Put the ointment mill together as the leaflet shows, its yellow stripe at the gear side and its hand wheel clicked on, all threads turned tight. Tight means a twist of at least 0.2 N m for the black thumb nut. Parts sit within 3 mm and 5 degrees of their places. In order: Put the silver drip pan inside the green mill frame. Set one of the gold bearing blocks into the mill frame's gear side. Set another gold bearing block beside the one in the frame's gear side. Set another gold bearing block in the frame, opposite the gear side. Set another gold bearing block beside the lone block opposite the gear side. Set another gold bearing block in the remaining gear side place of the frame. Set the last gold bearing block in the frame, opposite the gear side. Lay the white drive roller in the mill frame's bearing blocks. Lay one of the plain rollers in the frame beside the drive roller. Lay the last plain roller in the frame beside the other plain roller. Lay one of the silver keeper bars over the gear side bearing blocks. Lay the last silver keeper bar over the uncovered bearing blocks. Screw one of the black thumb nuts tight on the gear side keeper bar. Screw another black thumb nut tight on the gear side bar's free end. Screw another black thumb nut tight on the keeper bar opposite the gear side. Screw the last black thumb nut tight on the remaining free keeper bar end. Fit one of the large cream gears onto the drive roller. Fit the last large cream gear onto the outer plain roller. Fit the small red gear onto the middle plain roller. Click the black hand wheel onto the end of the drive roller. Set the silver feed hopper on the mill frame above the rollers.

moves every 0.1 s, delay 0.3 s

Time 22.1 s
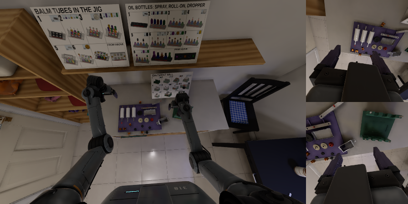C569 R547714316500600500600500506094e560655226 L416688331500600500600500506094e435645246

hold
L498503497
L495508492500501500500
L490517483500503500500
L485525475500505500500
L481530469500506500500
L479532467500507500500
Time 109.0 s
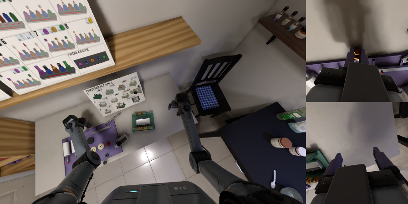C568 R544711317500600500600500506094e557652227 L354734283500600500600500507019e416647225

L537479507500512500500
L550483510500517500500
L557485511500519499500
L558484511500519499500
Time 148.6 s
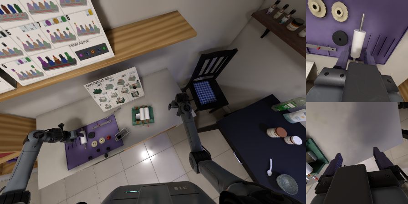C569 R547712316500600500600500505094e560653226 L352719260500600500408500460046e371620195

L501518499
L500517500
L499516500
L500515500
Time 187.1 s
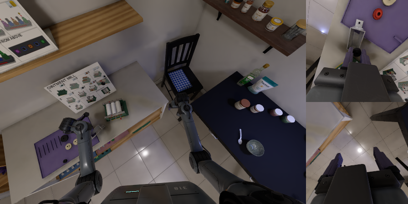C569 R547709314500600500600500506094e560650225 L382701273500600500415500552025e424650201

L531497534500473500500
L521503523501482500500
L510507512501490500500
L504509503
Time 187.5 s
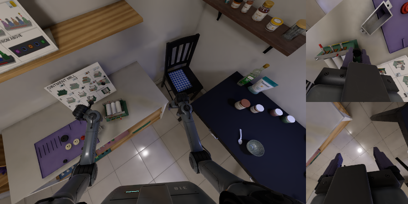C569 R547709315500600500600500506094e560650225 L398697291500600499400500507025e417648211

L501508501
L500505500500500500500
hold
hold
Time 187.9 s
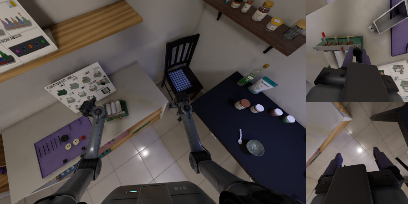C569 R547709315500600500600500506094e560650225 L403700295500600500400500493025e421648217

hold
hold
L499499501
hold
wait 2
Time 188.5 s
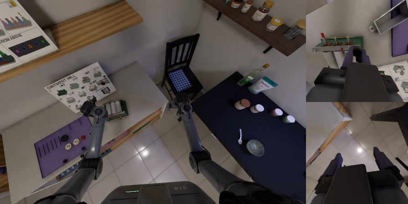C569 R547709315500600500600500506094e560650225 L403701295500600500400500493025e423648218

L499503500
L499506500
L500508500
L501507500
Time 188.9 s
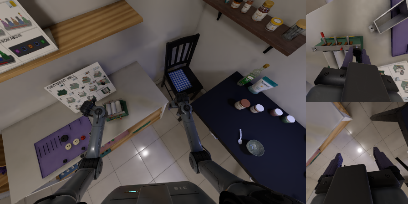C569 R547709315500600500600500506094e560650225 L402701296500600500400500493025e422648218

L500504500
hold
hold
L500502500
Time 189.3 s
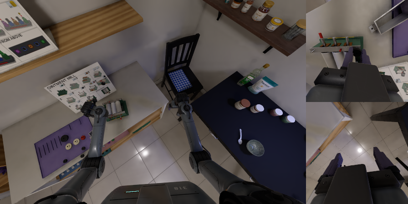C569 R547709314500600500600500506094e560650225 L402703296500600500400500493025e425648219

L500501501
L500502501
L500504502
hold
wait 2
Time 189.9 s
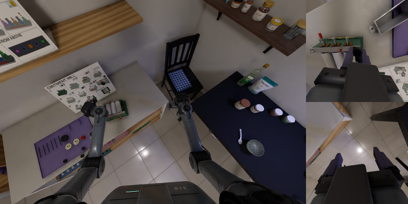C569 R547709314500600500600500506094e560650225 L402704296500600499400500493025e425648219

L499502501
L499504500500504500500
L500503500500525500500
L500501501500547500500
L500501501500557500500
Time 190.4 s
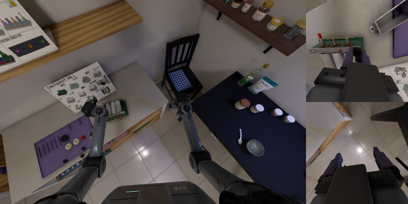C569 R547709314500600500600500506094e560650225 L402705296500600499400500493025e427649219

L500501501501559500500
L500501500500559500500
L500501500500559500500
L500501500500559500500
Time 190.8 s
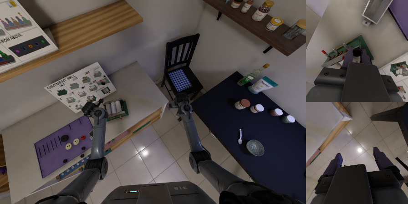C569 R547709314500600500600500506094e560650225 L402705296500600499413500549025e429650216

L500501500500560500500
L500500500500560500500
L500500500500559500500
L499500500500559500500
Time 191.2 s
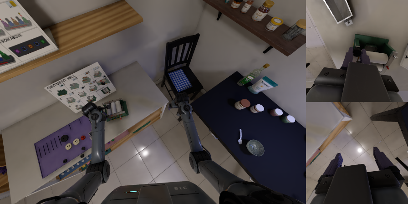C569 R547709314500600500600500506094e560650225 L403705295499600499483500599025e432651212

L499500500500559500500
L499500500500558500500
L499500500500558500500
L499500500500558500500
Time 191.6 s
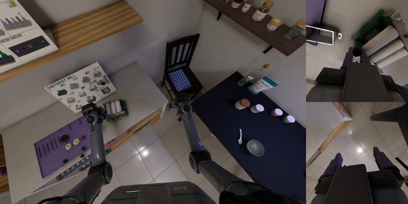C569 R547709315500600500600500506094e560650225 L403705295499600500567500574025e435651210

L499500500500558500500
L499500500500558500500
L499500500500559500500
L499500501500558500500
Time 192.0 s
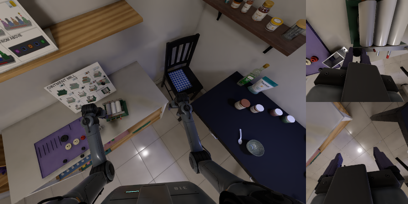C569 R547709315500600500600500506094e560650225 L402705295500600501600500495025e437651211

L499500501500558501500
L499500501500559501500
L499500501500558500500
L499500501500558500500
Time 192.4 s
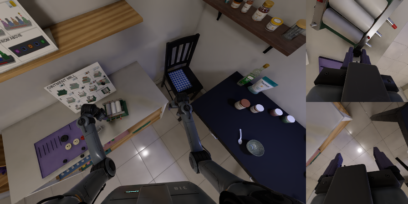C569 R547709315500600500600500506094e560650225 L402705295501600501559500419025e438650215

L499500501500554501510
L499500501500533500500
L499500501500512500500
hold
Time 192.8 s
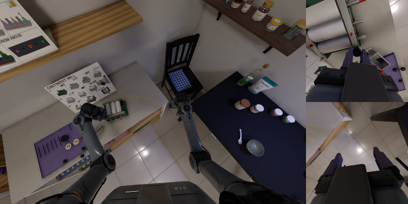C569 R547709315500600500600500506094e560650225 L402705295501600500474500403025e437649221

hold
hold
hold
hold
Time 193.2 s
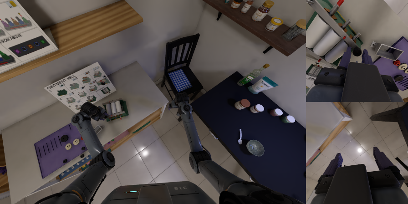C569 R547709315500600500600500506094e560650225 L402705296501600500446500416035e436649223

L500500499500475500500
L500500499500450500500
L501500499500442500500
L500500500500442500500
L500500500500442500500
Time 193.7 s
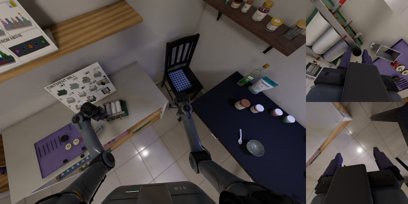C569 R547709315500600500600500506094e560650225 L402705296501600500460500408035e436649222

L500500499500442501500
L501500499500442501500
L501499500500442500500
L500500501500442500500
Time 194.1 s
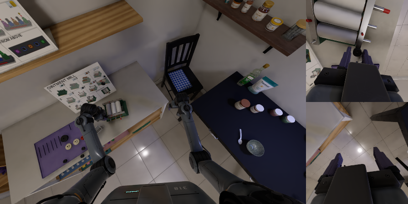C569 R547709315500600500600500506094e560650225 L402705295501600500546500411035e438650216

L500500501500441500500
L500500500500442500500
L500500500500442500500
L500500500500442500500
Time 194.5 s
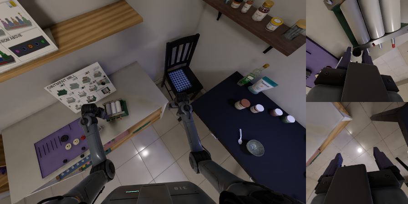C569 R547709315500600500600500506094e560650225 L402705295500600500598500479035e437651212

L500500500500442500500
L500500500500442501500
L500500500500442501500
L500500501500441500500
